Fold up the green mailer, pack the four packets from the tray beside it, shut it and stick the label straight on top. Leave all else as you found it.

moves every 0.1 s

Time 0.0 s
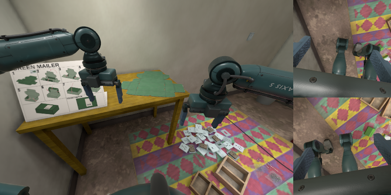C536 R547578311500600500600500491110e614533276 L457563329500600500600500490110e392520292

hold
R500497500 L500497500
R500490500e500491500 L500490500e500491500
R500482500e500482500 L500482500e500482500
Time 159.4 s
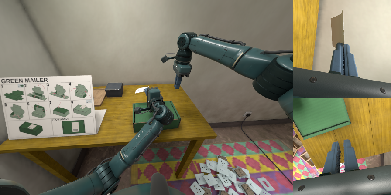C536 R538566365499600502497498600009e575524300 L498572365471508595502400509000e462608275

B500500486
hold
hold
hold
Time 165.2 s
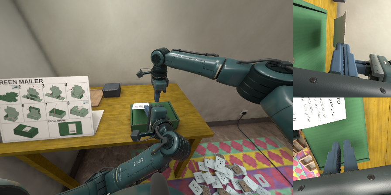C536 R510577353499600503486497599007e568527301 L500574334464519591510404524000e462610272

R497487517 L545509527508493505500e532481512
R499503506 L542518516506496502500e529486502
R501513501 L529527504503499498500e516496494
R500516500 L514532496501500494500e502503493
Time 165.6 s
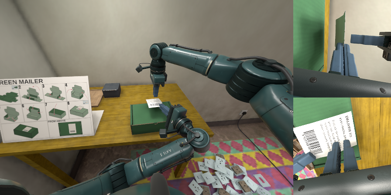C536 R509576357499600502486498599007e562528302 L517581341457509590512402516000e473604274

R500518500 L505527493501501492500e496506494
R500518500 L502519494501501492500e494504498
R500517500 L501512496501500493500e495501502
R500516500 L500506497500500495500e497500503
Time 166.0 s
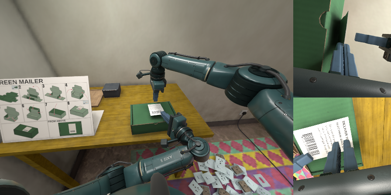C536 R509583357500600502486498599007e563531302 L519590339458512590501401514000e471606273

R500510499 L500503498500500497500e498500502
R500503500
hold
R500500500
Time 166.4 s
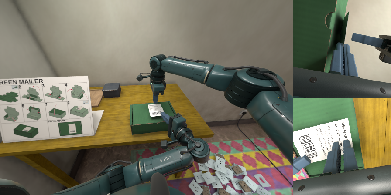C536 R509586357500600502486498599007e564533303 L519591338458513590498401514000e471605274

R500502500
R500511500 L500500499500499500500
R500521499 L501500499500498500500
R500523499 L501500499
